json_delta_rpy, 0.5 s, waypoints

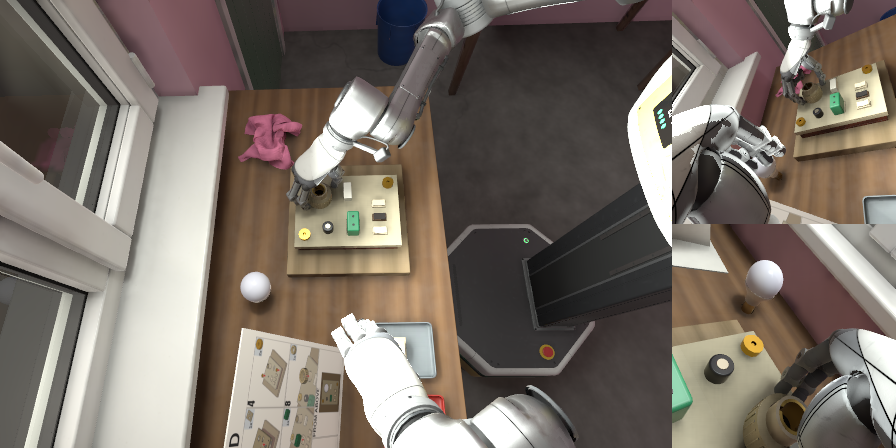R 633 -95 92, -1 0 -100, 85 52 -1, 60, tips 12 13 134, 26 89 135, 7 89 136, -11 43 71. L 532 268 286, 0 0 -100, -50 87 0, 104, tips 9 10 133, 25 -112 135, 6 -113 135, -11 -113 131. Base. Camera 578 290 871, 2 -37 -93, -100 0 -3

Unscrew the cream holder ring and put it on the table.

{"right": {"position": {"x": 0.0, "y": 2.0, "z": -2.0}, "rotation": {"roll": -0.1, "pitch": -0.6, "yaw": -48.1}, "grip": 0.38, "thumb": {"thumb_x": 2.3, "thumb_y": 11.6, "thumb_z": 0.0}, "index": {"index_x": 0.0, "index_y": -11.9, "index_z": 0.0}, "middle": {"middle_x": 0.0, "middle_y": -13.0, "middle_z": 0.0}, "ring": {"ring_x": 0.0, "ring_y": 0.0, "ring_z": 0.1}}, "left": {"position": {"x": 0.0, "y": 0.7, "z": -0.2}, "rotation": {"roll": 0.0, "pitch": 0.0, "yaw": 0.5}}, "base": {"forward": -0.1, "left": -0.2, "turn_left": -0.1}}
